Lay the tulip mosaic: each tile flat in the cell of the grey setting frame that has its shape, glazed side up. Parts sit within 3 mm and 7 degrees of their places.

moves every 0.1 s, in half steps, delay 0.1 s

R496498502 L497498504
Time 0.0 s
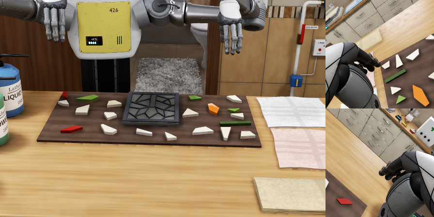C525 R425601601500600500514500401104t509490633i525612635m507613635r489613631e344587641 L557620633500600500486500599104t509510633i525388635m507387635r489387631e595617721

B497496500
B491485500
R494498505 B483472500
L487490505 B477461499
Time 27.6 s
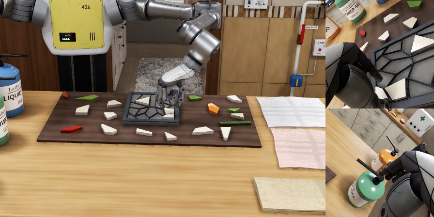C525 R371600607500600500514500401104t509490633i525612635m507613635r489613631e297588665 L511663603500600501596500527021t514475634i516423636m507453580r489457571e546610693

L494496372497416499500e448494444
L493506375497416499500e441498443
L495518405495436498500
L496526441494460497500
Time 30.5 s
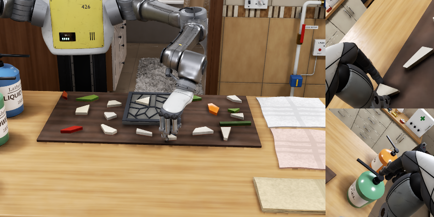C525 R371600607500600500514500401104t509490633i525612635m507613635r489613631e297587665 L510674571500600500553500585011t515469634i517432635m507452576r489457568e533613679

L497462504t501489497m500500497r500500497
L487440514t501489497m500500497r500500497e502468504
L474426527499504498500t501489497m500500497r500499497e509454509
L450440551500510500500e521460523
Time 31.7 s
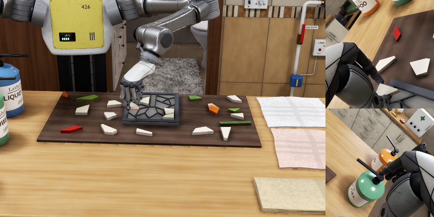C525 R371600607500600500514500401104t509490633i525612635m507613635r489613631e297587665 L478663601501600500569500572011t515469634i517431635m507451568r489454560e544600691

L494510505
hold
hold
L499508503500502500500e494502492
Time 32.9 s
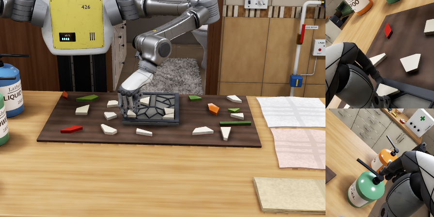C525 R371600607500600500514500401104t509490633i525612635m507613635r489613631e297588665 L477669601500600500571500570014t515470634i517429635m507451568r489454561e544603691

L501494502t499503500i500498500
L501484502
L500478504i500498500m500501504r500501504
Li500498500m500501506r500501506
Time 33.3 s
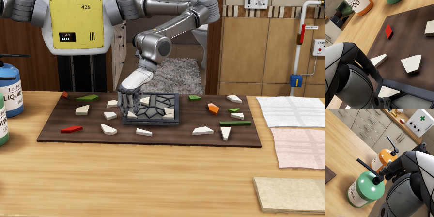C525 R371600607500600500514500401104t509490633i525612635m507613635r489613631e297588665 L477668601500600500571500570017t515473634i517427635m507451568r489454561e544602691

L499494503m500500506r500501506
Lm499500507r500501506
Lm499500502r500501505
L497496499t500502500i500498500m500500502r500501503
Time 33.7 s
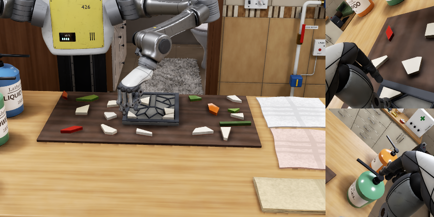C525 R371600607500600500514500401104t509490633i525612635m507613635r489613631e297588665 L477667601500600500571500570018t515474634i517425635m507453577r489456569e544602691

L487480489500504500500m500500502
L469468471500506500500m500501504
L440474441500512500500m500500502
L420494420500516500500m500500501e407518413
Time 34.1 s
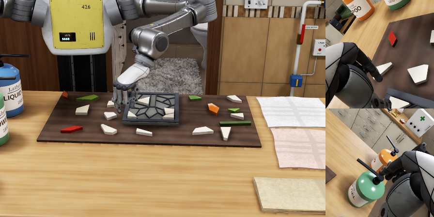C525 R371600607500600500514500401104t509490633i525612635m507613635r489613631e297588665 L473662596500600500574500568021t514475634i517424635m507453580r489456571e541601688

L431516433500514500500
L456530460499508498500
L483524484
hold
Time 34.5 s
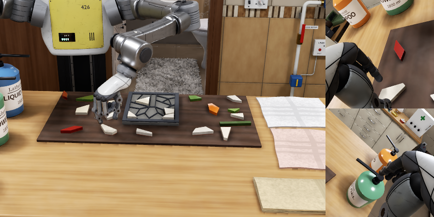C525 R371601607500600500514500401104t509490633i525612635m507613635r489613631e297588665 L460667583500600501579499561021t514475634i517423635m507453580r489456571e525605673

hold
hold
L498500501
hold
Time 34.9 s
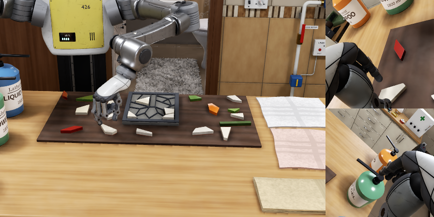C525 R371600607500600500514500401104t509490633i525612635m507613635r489613631e297587665 L460667583500600500579500561021t514475634i517423635m507453580r489456571e524606673

L501508502
L502524504500496500500
L500534504500494500500
L499530503
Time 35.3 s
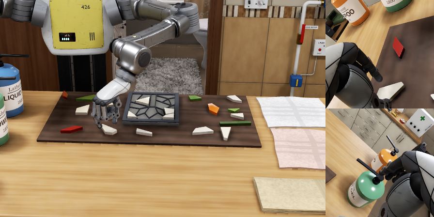C525 R371600607500600500514500401104t509490633i525612635m507613635r489613631e297588665 L460671583500600501578499563021t514475634i517423635m507453580r489456571e524607673

L501518502t500497500i499503500
L501506502t501495500i500504500
Li500505500
Lt501496500i500505500
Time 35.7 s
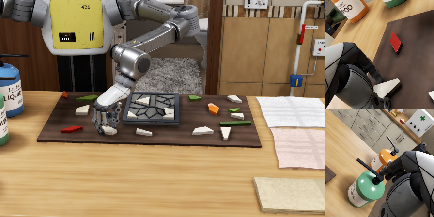C525 R371600607500600500514500401104t509490633i525612635m507613635r489613631e297588665 L460674583500600500578499563016t515472634i517426635m507453580r489456571e524610672

Lt501496500i500505500
Lt500501500i500502500
Lt500497499i500505499
Lt501492498i501509498m500500497r500500497
Lt501488497i501511497
Lt501489497m500500496r500500497
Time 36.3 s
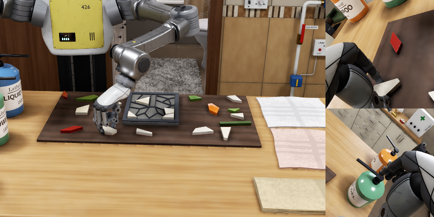C525 R371600607500600500514500401104t509490633i525612635m507613635r489613631e297588665 L460674583500600500578499563012t515470634i517430636m507453578r489456569e524610672

L500490504t501488497i502511497m500500497r500500497
L499474503t501488497i502511497m500500497r500500497
L507454510498498501500t501488498m500500497r500500497e505472504
L518438525500494500500t501488498m500500497r500499497
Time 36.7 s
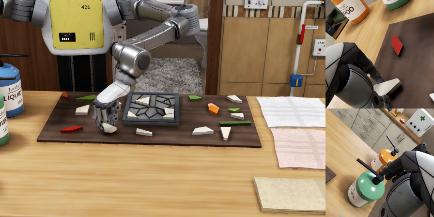C525 R371600607500600500514500401104t509490633i525612635m507613635r489613631e297587665 L460669583500600500577500564011t515469634i517430636m507453573r489456565e525607673

L537438548500486500500t501489498m500500497r500499497
L562456578500478500500t501489497m500500497r500499497
L578474597500472500500t501488497m500500497r500499498
L582484604501470502500t501488497m500499498
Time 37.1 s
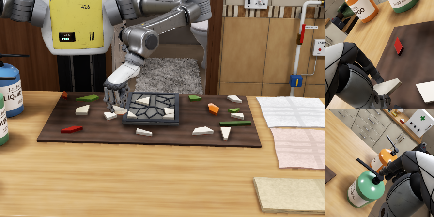C525 R371600607500600500514500401104t509490633i525612635m507613635r489613631e297587665 L470660595500600499569500573011t515469634i517430636m507453570r489455561e535599683

L579492603503470501500t501489497m500499498r500498499
L579496603503472501500t501489497m500499499
L579502603503472501500t501489497
L579506603502470499500t501489497
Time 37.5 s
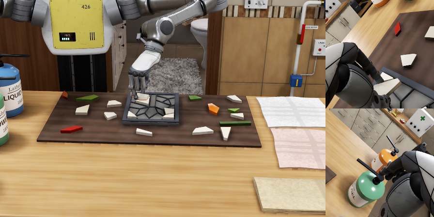C525 R371600607500600500514500401104t509490633i525612635m507613635r489613631e297588665 L489658620500600499548501588012t515469634i517430636m507452568r489453560e556594712

L579508603502470499500t501488497e540488610
L579512603503470501500t501488497e531482615
L566518587503476501500t501489497e522492597
L545528560502484499500t501489497
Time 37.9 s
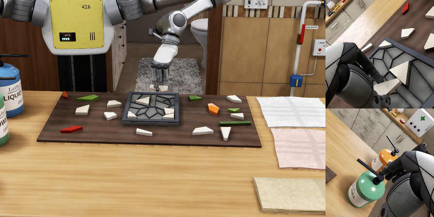C525 R371600607500600500514500401104t509490633i525612635m507613635r489613631e297588665 L503660639499600499530501595012t515469634i517430636m507451568r489453560e562592732

L526528532502490499500t501489497
L509516513t501488497
Lt501488497
L498498501502500499500t501489497
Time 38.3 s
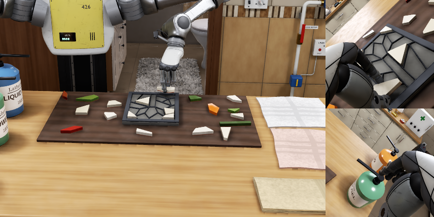C525 R371600607500600500514500401104t509490633i525612635m507613635r489613631e297588665 L508665645500600500525500597012t515469634i517430636m507451568r489453560e564593742

Lt501489497
Lt501489497
L499504503t501489497
L499514503t501489497
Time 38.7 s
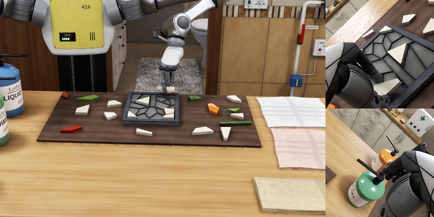C525 R371600607500600500514500401104t509490633i525612635m507613635r489613631e297588665 L508665645500600500524500597012t515469634i517430636m507451568r489453560e564593741

L499520503t501489497
L499516503t501489497
L499510503t500494499i500506499
L498504501t500500501i500501500
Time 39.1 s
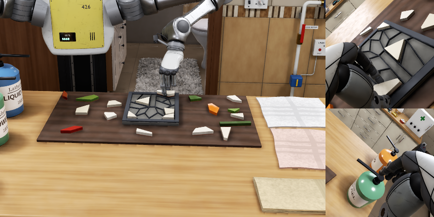C525 R371600607500600500514500401104t509490633i525612635m507613635r489613631e297588665 L508669646500600501525500597012t515469634i517430636m507451568r489453560e564594740

Lt500501500i500499500
hold
Lt500500499i500499499
L499496503t500501500i500499500
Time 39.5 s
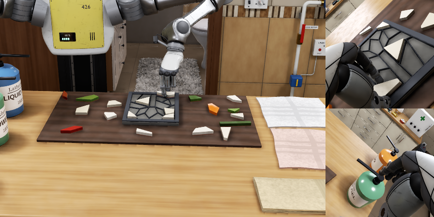C525 R371600607500600500514500401104t509490633i525612635m507613635r489613631e297588665 L508670645500600500524500597015t515471634i517428636m507451568r489453560e564595740

L499490503t499504500i500496500
L499482503t499503500m500501504r500501503
L499482503i500498500m500501506r500503507
Lm500500506r500503507
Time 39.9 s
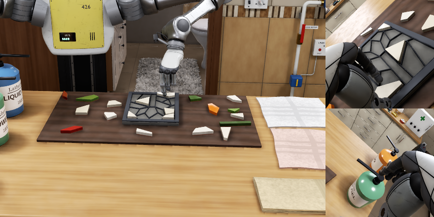C525 R371600607500600500514500401104t509490633i525612635m507613635r489613631e297588665 L508667646500600500524500597019t515474634i517425636m507452570r489454562e564594741

L498496501m500500507r500502506
Lm500500502r500501504
Lm500500502r500500503
Lm500500502
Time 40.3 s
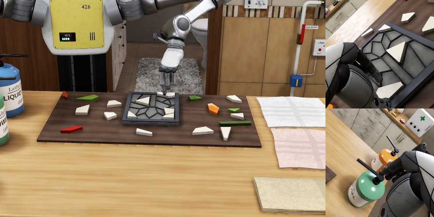C525 R371600607500600500514500401104t509490633i525612635m507613635r489613631e297588665 L508667645500600500524500597019t515474634i517425636m507453576r489457570e564593741

L502496504t500502500i500499500m500501504
L513482502500510500500t499505500i499495500m499500502
L526470502500524500500m499500501
L543476504500542500500i500497500
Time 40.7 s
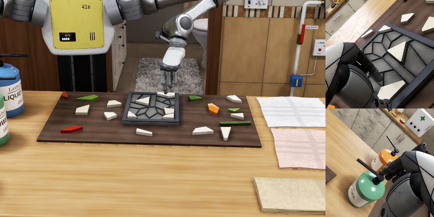C525 R371600607500600500514500401104t509490633i525612635m507613635r489613631e297588665 L510664646500600501530500595023t514477634i516421636m507453580r489456571e564593742

L556486504500554500500m500500501
L563492503500560500500
L564498502500562500500
L567502503500566500500
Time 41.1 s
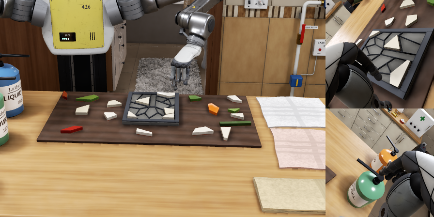C525 R371600607500600500514500401104t509490633i525612635m507613635r489613631e297588665 L522662646500600500565500576026t514479634i517420636m506453580r489456571e563589746

L554512503500556500500
L536526504503540501500
L521526505502524499500
hold
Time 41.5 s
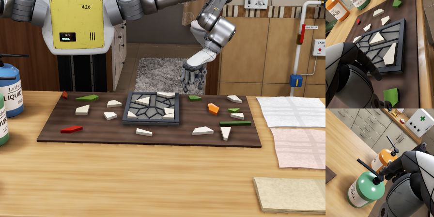C525 R371600607500600500514500401104t509490633i525612635m507613635r489613631e297588665 L533666647499600499588501548026t514479634i517420636m506453580r489456571e563592741

L501500502
hold
hold
L498512501502496499500
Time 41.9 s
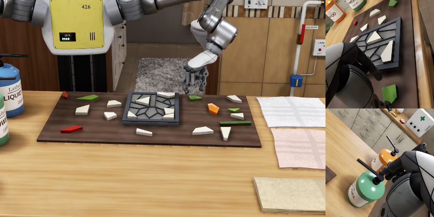C525 R371600607500600500514500401104t509490633i525612635m507613635r489613631e297588665 L533667647500600499589500546026t514479634i517420636m506453580r489456571e563592739

L496528502502494499500e499502489
L497534504500494500500
L499526503t500499500i499502500
L499516503t501496500i500505500
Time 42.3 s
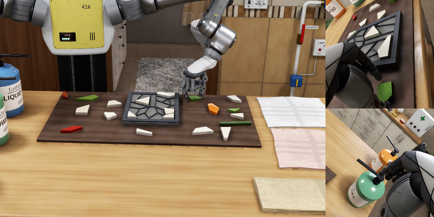C525 R371600607500600500514500401104t509490633i525612635m507613635r489613631e297588665 L533673647500600500587500550026t514479634i517420636m506453580r489456571e563593738

Lt501495500i500506500
Lt501495500i500506500
Lt501496500i500506499
Lt500500499i500503499
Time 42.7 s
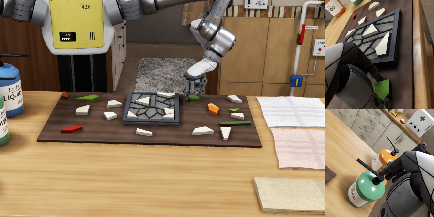C525 R371600607500600500514500401104t509490633i525612635m507613635r489613631e297588665 L533674647500600500587500550019t514474634i516424636m507453580r489456571e563594738

Lt500496499i500507498m500500499
Lt501493499i501508499m500500496r500500497
Lt500494499i500505499
L496486502t500495499m500500497r500500497
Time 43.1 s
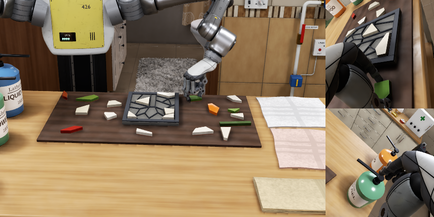C525 R371600607500600500514500401104t509490633i525612635m507613635r489613631e297588665 L533674647500600500587500550018t515474634i516427635m507453578r489456569e563594738

L496470502t500495499m500500497r500500497
L494452501500492500500t500495499m500500497
L488438499500478500500
L480446497502456499500t500495499m500500498r500499498
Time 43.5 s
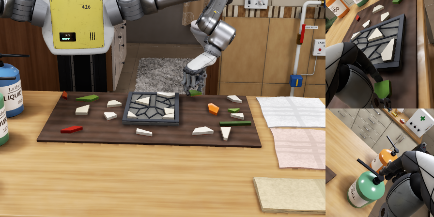C525 R371600607500600500514500401104t509490633i525612635m507613635r489613631e297588665 L532667647500600500584500553018t515474634i516427635m507453574r489456566e563592740

L470464495501436497500t500494499i501506499
L465478494499428498500t500493499i501507499m500499498r500499498
L465484494498428501500t500491498i501508498m500499498r500499498
L464488492498428501500t500490498i501509498m500499497r500499498
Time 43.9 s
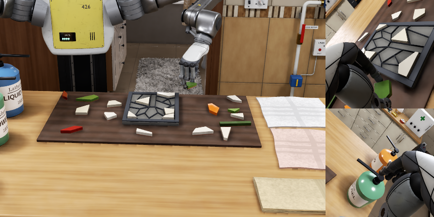C525 R371600607500600500514500401104t509490633i525612635m507613635r489613631e297588665 L527660645501600502551498586018t515474634i516427635m507452572r489455564e563589747

L462492493497426499500t500489498i501511498r500499498
L458494493497420499500t500489498m500500498r500499498
L457496491497414499500t500488497i502512497e497512438
L456500489497410499500t500488497e488508409
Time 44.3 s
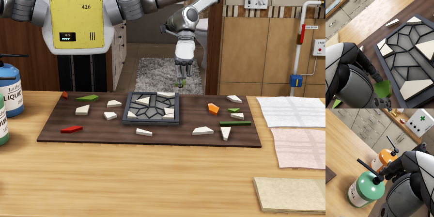C525 R371600607500600500514500401104t509490633i525612635m507613635r489613631e297588665 L519658643500600502496498600018t515473634i516427636m507452569r489454561e563590745

L457502487497410499500t500488497
L456504489499408498500t500488497i501511497
L456508489501408497500t500488497m500499499
L456510489503408496500t500488498
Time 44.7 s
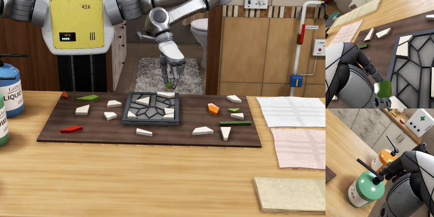C525 R371600607500600500514500401104t509490633i525612635m507613635r489613631e297588665 L510659640498600499434499575017t515473634i516427635m507452568r489454561e560592724

L462518493503422496500t500489498e440508382
L473526496503446496500t500488498
L487524500503470496500t500488497
L495512503t500488497
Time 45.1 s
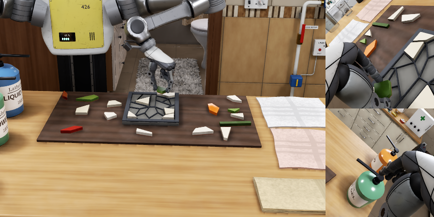C525 R371600607500600500514500401104t509490633i525612635m507613635r489613631e297587665 L503664638500600500405500532018t515473634i516427635m507451567r489454561e549595699

Lt500490498i502509498
Lt499494499i501506499m500501501
L498500501500500500500t499495499i501505499m500501502r500501501
Lt499495499m500501503r500501502
